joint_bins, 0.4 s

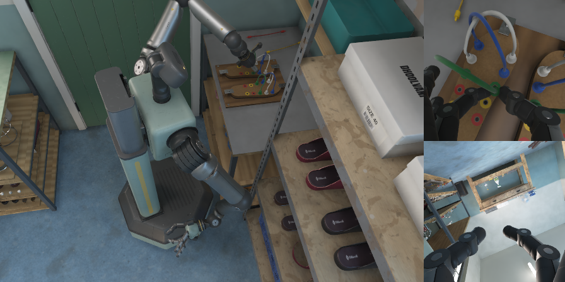R joints 37 29 -136 68 -69 41 -126, -78 -311 413, -99 9 -7, -11 -95 30, 22, tips 0 -21 145, 23 103 129, 0 19 147, -23 103 129. L joints 139 27 -127 116 -65 0 -93, 593 185 871, 54 15 -83, 11 -99 -11, 6, tips 0 13 144, 23 -77 145, 0 -10 146, -23 -78 145. Torso joints 483. Base. Camera -166 -825 2089, 26 47 -84, 91 -42 4

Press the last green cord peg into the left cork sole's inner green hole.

128 128 128 128 128 128 128 45 128 128 128 128 128 128 128 128 128 128 128 128 124 127 126 130 130 122 127 0 128 128 128 128 128 128 128 128 128 128 128 128 128 128 128 128
